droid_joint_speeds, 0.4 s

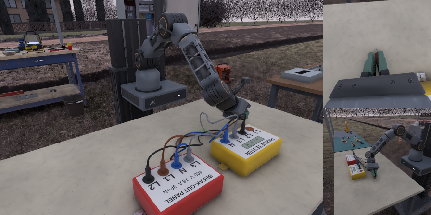R joints 5 51 82 61 64 43, 611 100 896, 9 78 -62, 99 1 15, 11. Torso joints 485. Base. Camera 995 -531 1231, -76 50 -40, 56 83 -3

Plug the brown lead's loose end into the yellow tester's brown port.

[-0.07, -0.21, -0.03, -0.42, -0.04, -0.22, 1.00, 0.000, 0.000, 0.000, 0.000]
